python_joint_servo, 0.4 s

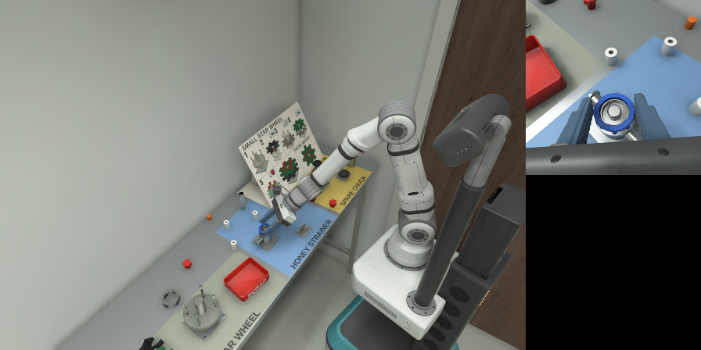R joints -32 14 133 119 24 39, 454 339 933, 38 65 -66, 87 -50 0, 46. Torso joints 420. Base. Camera -219 884 1912, 59 -49 -65, -67 -74 -6
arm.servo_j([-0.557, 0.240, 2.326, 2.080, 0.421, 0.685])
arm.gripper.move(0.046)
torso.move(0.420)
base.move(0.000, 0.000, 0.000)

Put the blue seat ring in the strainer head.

arm.servo_j([-0.555, 0.257, 2.333, 2.125, 0.433, 0.636])
arm.gripper.move(0.041)
